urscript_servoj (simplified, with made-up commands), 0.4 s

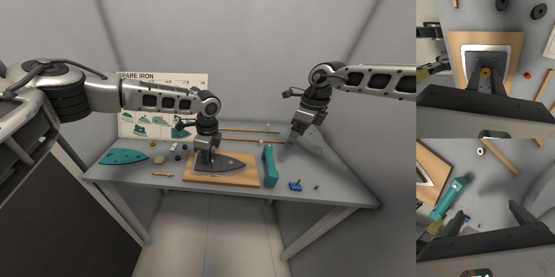R joints 109 39 -115 74 -72 82 -18, 538 -265 112, 0 1 -100, 76 -65 0, 99. L joints 101 15 -111 83 103 -74 140, 478 43 47, 0 0 -100, 97 -23 0, 22. Torso joints 326. Base. Camera 126 8 412, 79 7 -61, 9 -100 0
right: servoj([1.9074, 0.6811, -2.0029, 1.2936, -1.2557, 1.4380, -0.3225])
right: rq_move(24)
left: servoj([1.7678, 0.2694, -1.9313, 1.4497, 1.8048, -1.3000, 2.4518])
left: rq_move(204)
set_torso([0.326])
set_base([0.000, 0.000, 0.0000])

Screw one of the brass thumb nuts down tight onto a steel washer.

right: servoj([1.9075, 0.6806, -2.0028, 1.2926, -1.2554, 1.4384, -0.3229])
left: servoj([1.7283, 0.2792, -1.8779, 1.4463, 1.7588, -1.3392, 1.6302])
left: rq_move(255)
